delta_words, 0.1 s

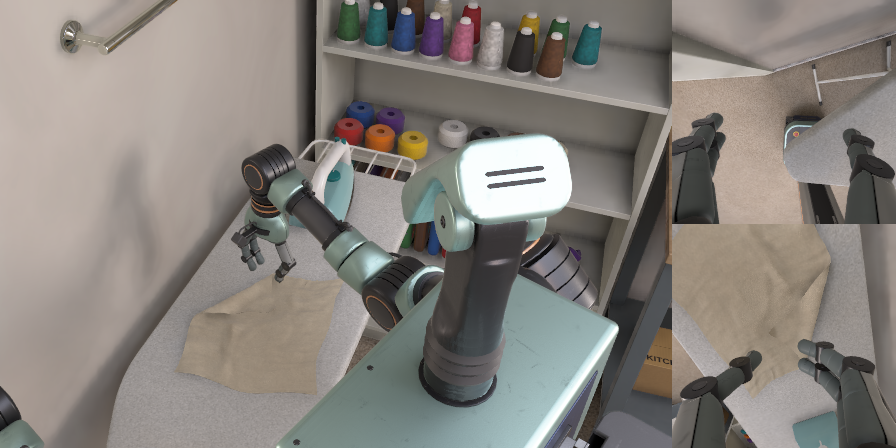R -109 971 1043, -6 100 4, -80 -7 60, 39, tips 0 -33 146, 12 23 147, -12 23 147. L -410 1001 544, 0 100 0, 62 0 78, 126, tips 0 75 145, 12 -74 147, -12 -74 147. Camera 1962, 2 64 77, 100 -3 0

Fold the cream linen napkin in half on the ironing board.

R left 6 down 19 away 7 tipnear 1 tipright 2 close 12t500509500i500497500m500497500 L right 0 tipaway 0
